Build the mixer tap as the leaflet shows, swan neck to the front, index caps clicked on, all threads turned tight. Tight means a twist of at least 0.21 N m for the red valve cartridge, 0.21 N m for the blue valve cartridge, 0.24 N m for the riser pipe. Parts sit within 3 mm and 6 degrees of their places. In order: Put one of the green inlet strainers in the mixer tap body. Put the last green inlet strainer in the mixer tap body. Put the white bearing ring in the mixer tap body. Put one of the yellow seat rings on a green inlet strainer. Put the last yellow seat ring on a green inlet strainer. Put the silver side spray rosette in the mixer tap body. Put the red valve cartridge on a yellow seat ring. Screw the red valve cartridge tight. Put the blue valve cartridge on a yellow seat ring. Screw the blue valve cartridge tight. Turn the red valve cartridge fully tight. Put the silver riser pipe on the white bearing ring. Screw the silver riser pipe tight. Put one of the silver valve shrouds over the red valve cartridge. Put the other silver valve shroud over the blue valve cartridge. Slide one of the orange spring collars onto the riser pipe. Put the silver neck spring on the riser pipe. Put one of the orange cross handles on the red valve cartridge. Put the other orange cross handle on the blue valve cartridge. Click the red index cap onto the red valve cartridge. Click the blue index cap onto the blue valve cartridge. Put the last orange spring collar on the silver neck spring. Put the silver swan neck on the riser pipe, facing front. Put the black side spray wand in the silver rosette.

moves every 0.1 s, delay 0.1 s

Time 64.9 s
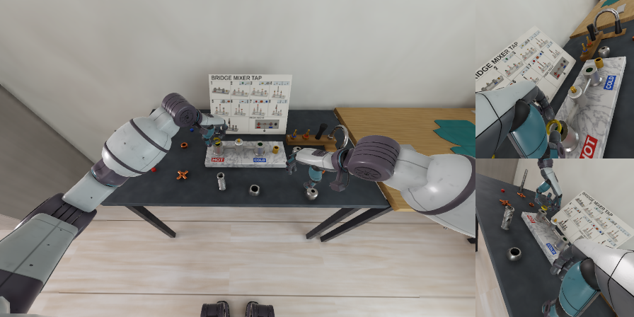C551 R561627331499600501444498583056t522520653i534596654m509596654e671571242 L480633379501600501441501419014t524466634i526420635m509444578e384611282 E501552

L499506500
hold
hold
hold
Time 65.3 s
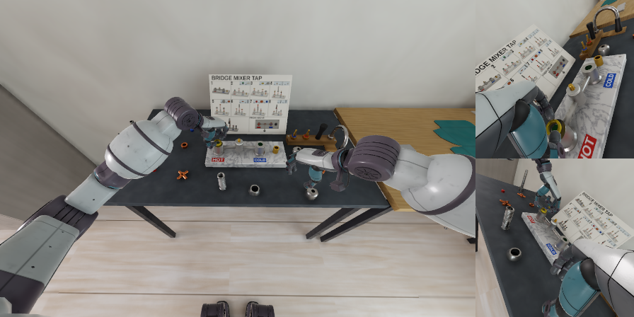C551 R561627331499600502444498583056t522520653i534596654m509596654e671571242 L480635379501600502441502419014t524466634i526420635m509444578e385612281 E501552

L500502500
L500504501
L500505501
L500504500
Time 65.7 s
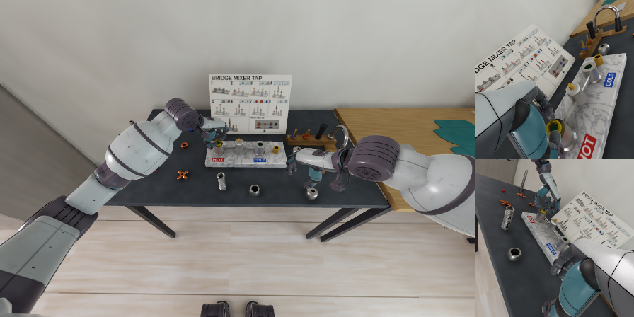C551 R561627331499600502444498583056t522520653i534596654m509596654e671571242 L480636379501600502441502419014t524466634i526420635m509444578e385613281 E501552

hold
hold
hold
Lt500498499i500503499
Lt500501500i500501500
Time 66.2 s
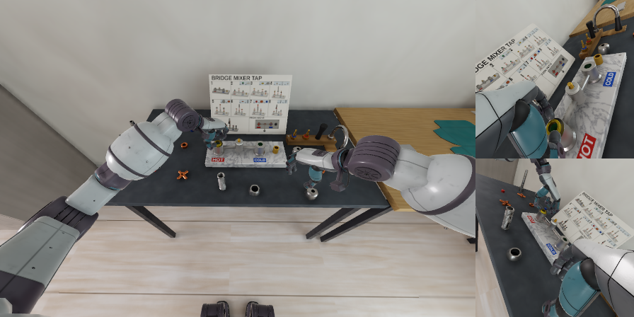C551 R561627331499600502444498583056t522520653i534596654m509596654e671571242 L480636379501600502441502419014t524466633i526420635m509444578e385613281 E501552

Li500499500
hold
Lt500502500i500498500
Li500498500
Lt500504500i499495500m500500502
Lt500502500m500501507
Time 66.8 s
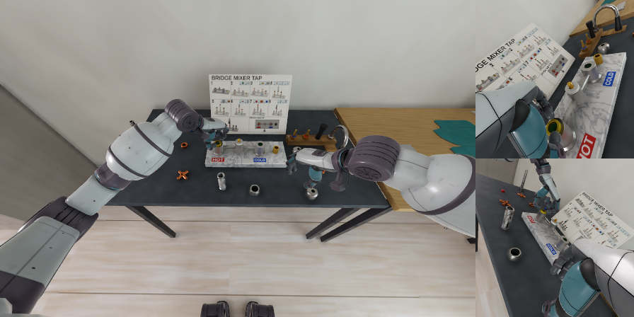C551 R561627331499600501444498583056t522520653i534596654m509596654e671571242 L480637379501600502441502419017t524468633i526418635m509444578e385613281 E501552

hold
Lm500500507
L500498500m500500507
L500494500m500500507
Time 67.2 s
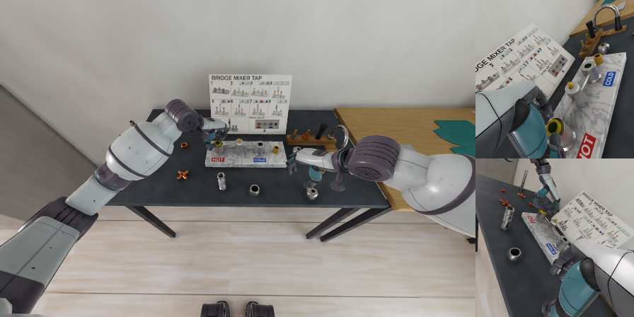C551 R561627331499600502444498583056t522520653i534596654m509596654e671571242 L480637379501600502441502419020t524470633i525414636m509445586e385613280 E501552

L499485502
L497476504500499500500
L490478513500498500500t500502500i500498500
L479492526500497500500
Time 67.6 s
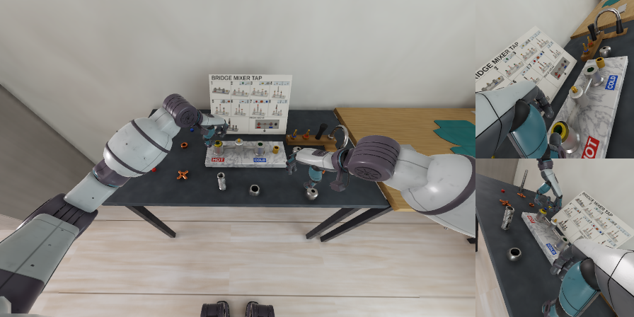C551 R561627331499600502444498583056t522520653i534596654m509596654e671571242 L480631380501600502442502419020t524470633i525414636m509446592e385611283 E501552

L470503537500496500500
L467509541499495500500
L467509542500495500500
L468509542501495500500
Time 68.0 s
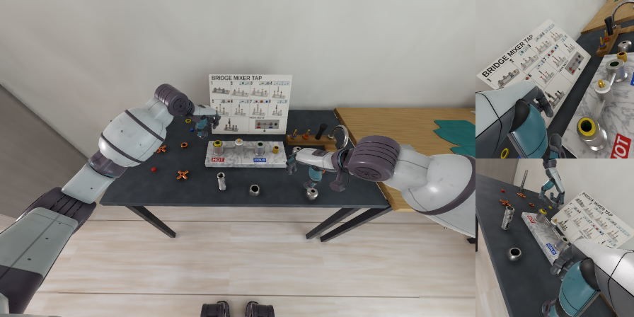C551 R561627331499600502444498583056t522520653i534596654m509596654e671571242 L468630393501600501446502416023t524472633i525412636m509445592e385607286 E501552

L468510542501495500500
L467511542501495500500
L467511542501495501500
L467510542501495501500e508489516
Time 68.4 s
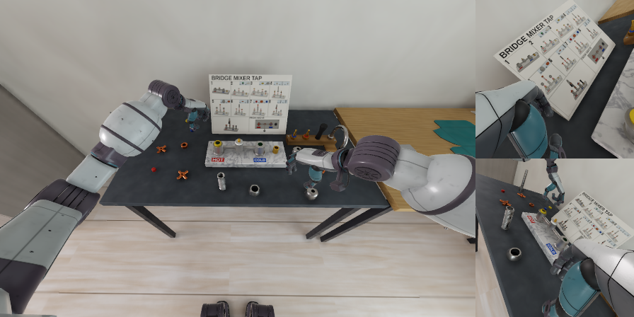C551 R561627331499600502444498583056t522520653i534596654m509596654e671571242 L454634411502600501452502412023t524472633i525412636m509445592e387605291 E501552

L467510542501495501500e510487517
L467510542501495500500e513488519
L469510542501496500500
L469511541501495501500
